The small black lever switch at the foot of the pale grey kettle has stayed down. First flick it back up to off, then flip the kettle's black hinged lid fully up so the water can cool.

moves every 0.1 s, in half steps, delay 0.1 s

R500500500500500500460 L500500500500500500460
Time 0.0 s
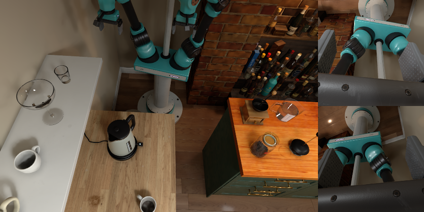C557 R446677488500600500403500525094 L543671480500600500403500524094

R500510494500500500460 L497514494500502500460
R502524487497500500463 L495534486499504501460
R503538477 L489556474497506503500
R504550469496498501500 L485574464497510503460
R504560458493498501500 L480586456496512504500
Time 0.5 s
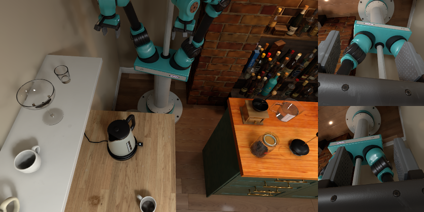C557 R447683484500600498403500525057 L541680476499600499404499528078

R506562451490498501500 L479588451493514504500
R507562444490496501500 L479586446493516504500
R507562441489496503500 L477586441493518507500
R507558438487496501500 L476582437493520507500
R507552432484496501500 L475580436491520505500
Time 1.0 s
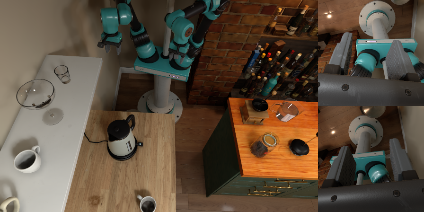C557 R449700469498599489402501521052 L535704461494600494409497542051

R509548428486496502500 L472578433490520507500
R509542428486496502500 L473574431490522507500
R508540424483496502500 L472574430490524507500
R509536422483496502500 L471570429491524508500
R512532420482494501500 L469568424491526508500
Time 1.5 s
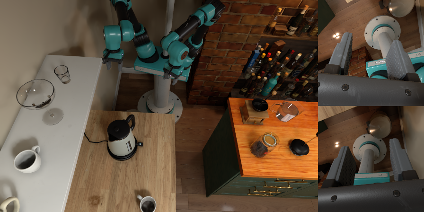C557 R451712451498597477402502518052 L529723444487598488419496559051

R511530418480494502500 L469568421488526508500
R509524417480496502500 L468564423487526510500
R511522415482494504500 L467562421488528508500
R509520417482494504500 L467560421488528508500
R509518414480494502500 L465560417487530510500
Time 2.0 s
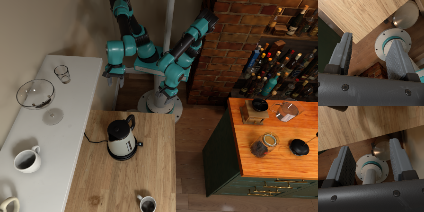C557 R455720426497591459401502511052 L519743421475595484439497579051

R511514413480494502500 L464558418487530510500
R509512414480494502500 L464558418488530508500
R509512414480494502500 L463558417488530511500
R511512413480496502500 L461558418488532511500
R509512414480496502500 L461556421487532510500
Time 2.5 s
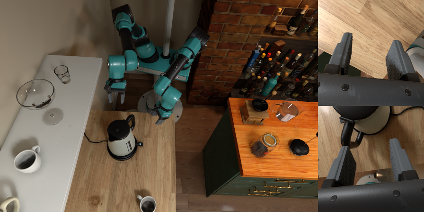C557 R458724402498582443400502506052 L510760398461591483465502594051

R508514412480494502500 L458558421487532510500
R508514418480494502500 L457560428487532510500
R506516425483496502500 L456560434487530510500
R503516442489498503500 L460554449491524508500
R501518458 L468546469494514506500
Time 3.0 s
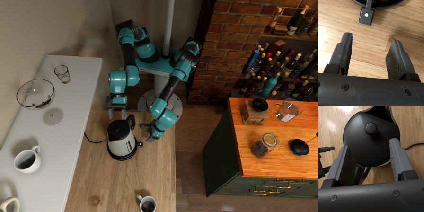C557 R460728381499572430400500501052 L498776378449585486493512599051

R501510475497498500500 L479528487
hold
L499500499
hold
R500500500500502500494 L500500500500500500494
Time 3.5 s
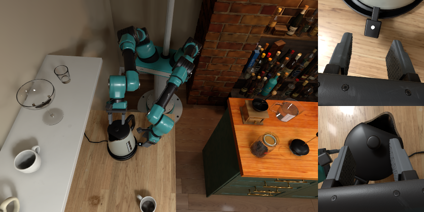C557 R460730376500571429400500500052 L495781375447584487497514599051

R500506494 L497508500
R498514486 L490520498500502500500
R496524476 L480532497
R497526470 L476538495500502500500
R497524470 L477538497
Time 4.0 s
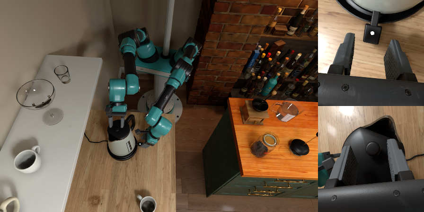C557 R460734372499571429400500501046 L492786375447584488498514599045

R499518476 L483530497
R500510486 L489516497
R500504494 L496508498
hold
R500500500500498500460 L500500500500500500460
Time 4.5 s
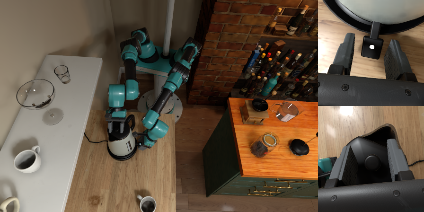C557 R459737368499571429400500501046 L488791374447584488499514599045

R500500500500498500460 L500500500500500500460
R500500500500500500460 L500500500500500500460
R501500499500500500466
hold
hold
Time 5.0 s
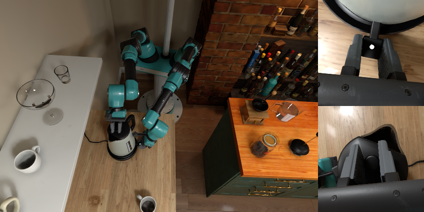C557 R459737368500571429400500500023 L488792374447584488499513599026

hold
R500500500
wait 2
L501496499499500490500
L504492499499500479500
L504488499498500472500
L504488499498500472500
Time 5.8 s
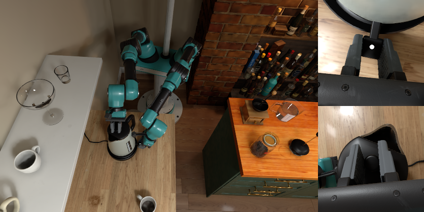C557 R459737368500571429400500500023 L489791374454588488500514599026

L503492500499500479500
L500494500499500487520
hold
hold
L500500500
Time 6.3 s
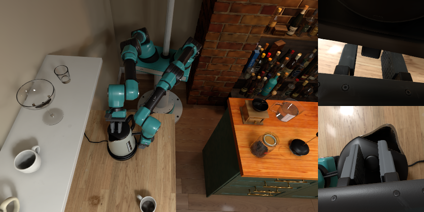C557 R459737368500571429400500500023 L490789374470595487502514599041

R501500499
hold
hold
R500500500 L506484506500500500512
L511466514501500504500
L509454527501496516500
